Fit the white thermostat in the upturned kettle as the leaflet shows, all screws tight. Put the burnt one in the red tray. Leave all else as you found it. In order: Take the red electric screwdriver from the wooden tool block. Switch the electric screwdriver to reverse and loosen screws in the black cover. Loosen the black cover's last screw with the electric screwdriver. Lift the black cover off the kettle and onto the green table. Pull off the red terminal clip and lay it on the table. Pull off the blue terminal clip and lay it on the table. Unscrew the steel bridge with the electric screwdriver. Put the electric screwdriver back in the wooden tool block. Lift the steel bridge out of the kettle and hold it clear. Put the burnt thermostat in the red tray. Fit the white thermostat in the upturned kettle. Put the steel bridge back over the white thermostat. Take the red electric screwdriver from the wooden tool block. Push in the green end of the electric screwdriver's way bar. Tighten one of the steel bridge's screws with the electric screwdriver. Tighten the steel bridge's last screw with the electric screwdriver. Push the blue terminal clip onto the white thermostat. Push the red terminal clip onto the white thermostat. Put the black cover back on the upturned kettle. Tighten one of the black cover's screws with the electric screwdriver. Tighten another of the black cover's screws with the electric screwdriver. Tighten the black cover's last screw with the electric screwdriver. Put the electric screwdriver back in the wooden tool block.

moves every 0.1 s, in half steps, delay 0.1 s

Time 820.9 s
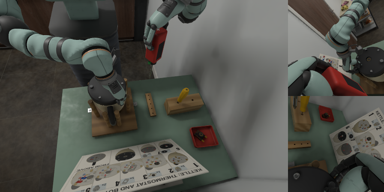C560 R481621313480595524566531432021t513522604i518555605m503555605e403576341 L512569332501600502569498572036t511488604i519440605m504440605e550576393

hold
R497498503t500508498i500494498m500497499
Rt499500500i500499500m500499500
Rt500499500i500501500m500501500
Rt500499500i500502500m500502500
Rt500499500i500503500m500503500
Rt500498500i500503500m500503500
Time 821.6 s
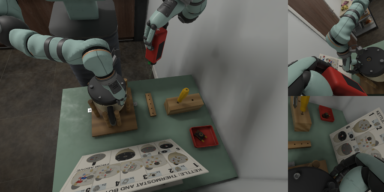C560 R481621313480595524566531432024t512520604i518557605m503556605e403576341 L512569332501600502569498572036t511488604i519440605m504440605e550576393

Rt500492500i500508500m500509500
Rt501490500i500508500
Rt500494500
Rt500498500
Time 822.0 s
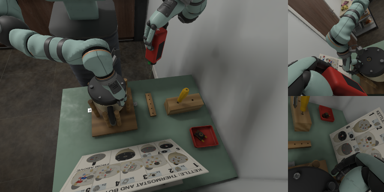C560 R481621313480595524566532432038t513514605i518564605m503564605e403576341 L512569332501600502569498572036t511488604i519440605m504440605e550576393

Rm501501500
hold
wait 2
R493474502
R489452503498498499500 L495494503
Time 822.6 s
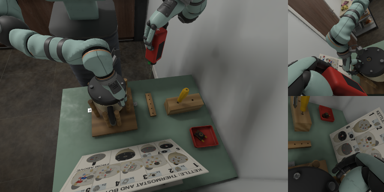C560 R481621313480595524566532432042t513512605i518566605m504566605e403576341 L512569332501600502569498572036t511488604i519440605m504440605e550576393

R469456505493494489500 L482496505
R443466508485488481500 L465496506e489508486
R428470512482486476500 L435496508500496500500e482508476
R423472512483486474500 L410498508e478504468
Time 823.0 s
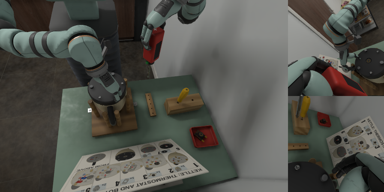C560 R475613314486598517572522434042t513512605i518567605m504566605e392578338 L509570332501600502569498572036t511488604i519440605m504440605e549576391

R423472512483484474500 L399500509500496500500e475500463
R425474513482484476500 L398500513500496500500e471498458
R427476514482484476500 L398500513499496502500e462496451
R425476513482484476500 L398500511499494502500e459494448
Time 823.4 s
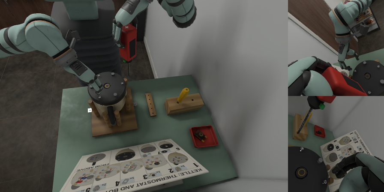C560 R459607315505600502581497441042t513512605i518567605m504566605e368586341 L488571334501600502566497575036t511488604i519440605m504440605e544576383

R424474511482484476500 L396502513e453490446
R426474511482484476500 L400502512499496502500e448490449
R428476510482486476500 L422506510499496502500e455500463
R434480510484486476500 L450512508
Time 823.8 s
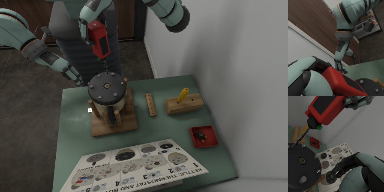C560 R444601317524596489584474453042t513512605i518567605m504566605e346590350 L466572336501600502563498577036t511488604i519440605m504440605e534574372

R452484508489490482500 L477506506
R471490506493494489500
R489494503 L504496501
hold
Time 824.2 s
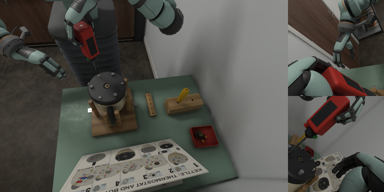C560 R433598319538591483583458463042t513512605i518567605m504566605e332590360 L458574337501600502563498578036t511488604i519440605m504440605e529575369

hold
hold
hold
hold
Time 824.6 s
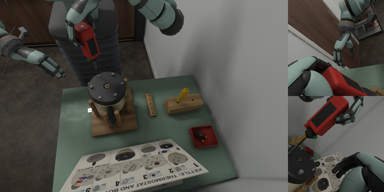C560 R432598318538591483583458463042t513512605i518567605m504566605e331589360 L459574337500600502563498578036t511488604i519440605m504440605e529575369

hold
R503498503
R505500504 L503496503
hold
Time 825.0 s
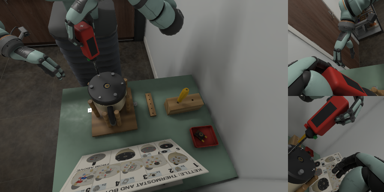C560 R433598318538591483583458463042t513512605i518567605m504566605e332589360 L459574337500600502563498578036t511488604i519440605m504440605e529575369

hold
hold
L498496501
L496498501
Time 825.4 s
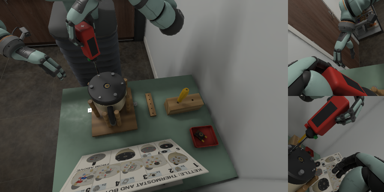C560 R433598319538591483583458463042t513512605i518567605m504566605e332590360 L459574337500600502563498578036t511488604i519440605m504440605e530575369

L498502501
L499504504
L501500504t506464489
hold
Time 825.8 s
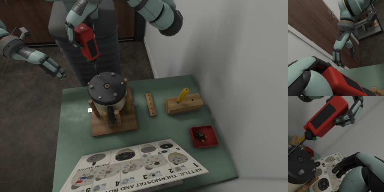C560 R433598319538591483583458463042t513512605i518567605m504566605e332590360 L458576337500600502563498578036t511488604i519440605m504440605e529576369

hold
hold
hold
L499504502
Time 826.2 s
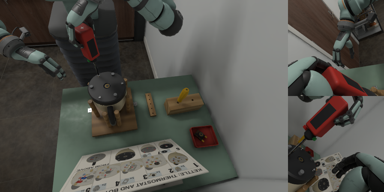C560 R433598319538591483583458463042t513512605i518567605m504566605e332590360 L458576337500600502563498578036t512488604i519440605m504440605e529576370

L499512502
L501510502
L501510502
hold
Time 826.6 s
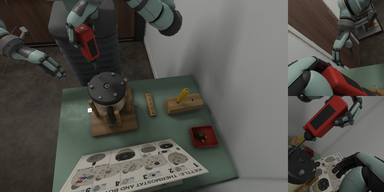C560 R433598319538591483583458463042t513512605i518567605m504566605e332590360 L458576337500600502563498578036t512489604i519440605m504440604e529577370

Lt503464489i498522492m499510497
hold
hold
hold
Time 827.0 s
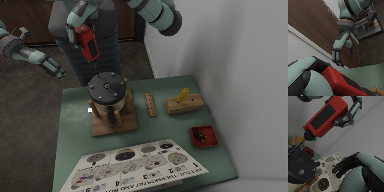C560 R433598319538591483583458463042t513512605i518567605m504566605e332590360 L458577336500600502563498578036t512489604i518440605m502440604e529577370

hold
hold
L501510502500500500500
hold
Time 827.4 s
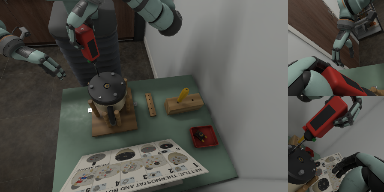C560 R433598319538591483583458463042t513512605i518567605m504566605e332590360 L458577337500600502563498578036t512489604i518440605m502440604e529577370

hold
hold
hold
Lt502464489
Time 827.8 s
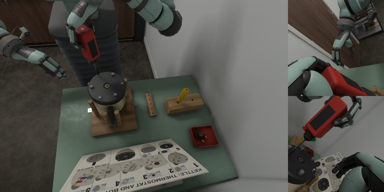C560 R433598319538591483583458463042t513512605i518567605m504566605e332590360 L458577337500600502563498578036t512489604i518440605m502440604e529577370

hold
hold
hold
hold
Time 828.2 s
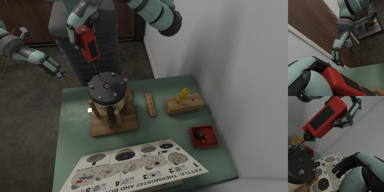C560 R433598319538591483583458463042t513512605i518567605m504566605e332590360 L458577336500600502563498578036t510488604i518440605m502440605e529578370

L501508502
hold
hold
hold
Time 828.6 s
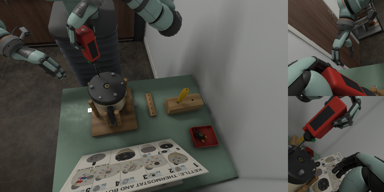C560 R433598319538591483583458463042t513512605i518567605m504566605e332590360 L458577337500600502563498578036t509488604i518440605m502440605e529578370

hold
hold
hold
hold
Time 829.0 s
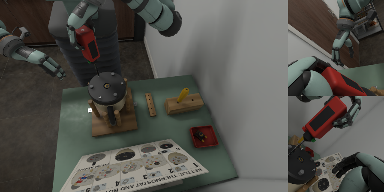C560 R433598319538591483583458463042t513512605i518567605m504566605e332590360 L458577336500600502562498578036t511488604i518440605m502440604e529578370

hold
hold
L499508504t498464489i500523492m501508498
hold
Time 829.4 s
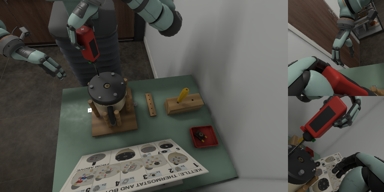C560 R433598319538591483583458463042t513512605i518567605m504566605e332590360 L459577336500600502562498579035t518489605i517440605m502442604e529578370

Lt491464489i501524492
Lt487464489m501505499
Lt485464488i501523492
Lt484463488
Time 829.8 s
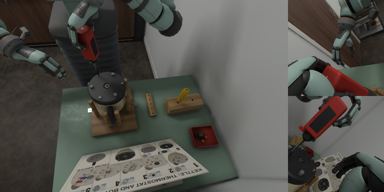C560 R433598319538591483583458463042t513512605i518567605m504566605e332590360 L459577337500600502561498579034t523489604i518439605m502444604e529578370

Lt483463488m501504499
L499506502500504500500t482463487
L499500502500492500500
L499494502500480500500e503486490
L500492500500474500500m501506498
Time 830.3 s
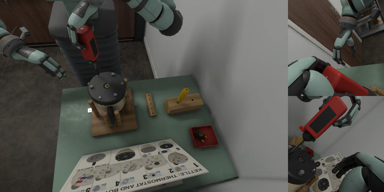C560 R433598319538591483583458463042t513512605i518567605m504566605e332590360 L459577337500600502557499582035t520489604i518439605m502443605e530576370

L500492500500472500500t486464487m501508497
L499492502500472500500
L501492502500470500500e504466487
L503492503500470500500t493465488i498522492m501511496
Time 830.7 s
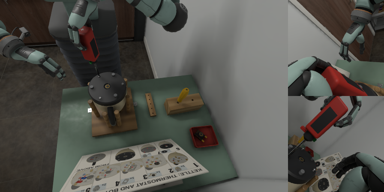C560 R433598318538591483583458463042t513512605i518567605m504566605e332590360 L459577336500600502535498594036t510488604i519439605m503440605e531569367

L503490503500470500500t496466489i498522493
L503490503500470500500t500467490m501514496
L503490503500470500500
R501496504 L503488505500470500500t506468491i498520493m500515495e494448484
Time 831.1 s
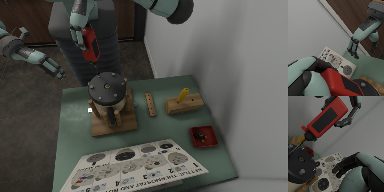C560 R433598318538591483583458463042t513512605i518567605m504566605e332590360 L459577336499600502510499600035t501487603i520441605m504438605e532558363

L503488505502470501500t510468491
L501492502502482501500t514468492i498517494
Lt516468492
hold
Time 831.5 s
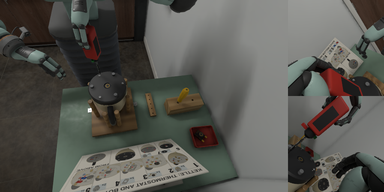C560 R433598319538591483583458463042t513512605i518567605m504566605e332590360 L459576336498600501489498599034t498486602i520443605m505438605e530548360

Lt514466491
hold
Lt512465490m499514495
L501492504
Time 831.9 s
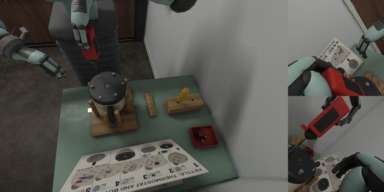C560 R433598318538591483583458463042t513512605i518567605m504566605e332590360 L459576336498600502490498599035t505488604i521442605m504439605e530548360

L500482500500502500500
L502474494500508500500i496520493m499512496
L504478480498520499500
L507488469498530499500e500574513
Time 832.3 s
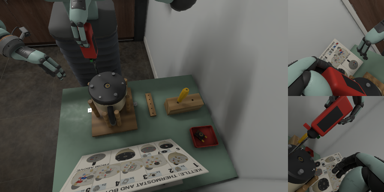C560 R433598319538591483583458463042t513512605i518567605m504566605e332590360 L459573335499600502492498600036t509488604i520441605m504439605e531547360

L510496466500534500500t507464489i499522492
L511498464500536500500
L509496463498536501500
L507494462498536501500
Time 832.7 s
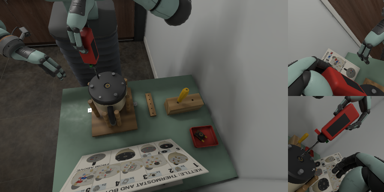C560 R433598318538591483583458463042t513512605i518567605m504566605e332590360 L461572327499600503518498598036t511489604i519440605m502440605e530563363

L508494465498536499500e475548507
L508496465498536499500e474542505
L509496463498534499500
L508498465498534499500
